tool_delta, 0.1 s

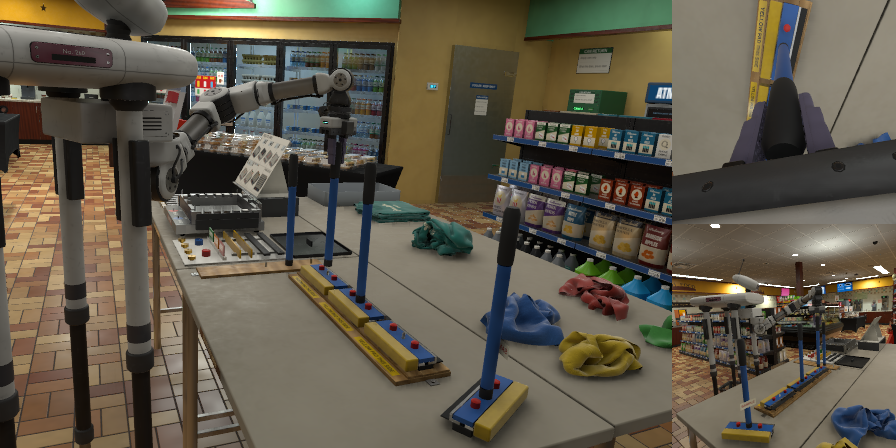R 12 187 1554, -1 100 0, 66 0 75, 29. Base. Camera 583, 2 24 97, 100 -6 0

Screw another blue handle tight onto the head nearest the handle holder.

R498499503500500500471 B500500500
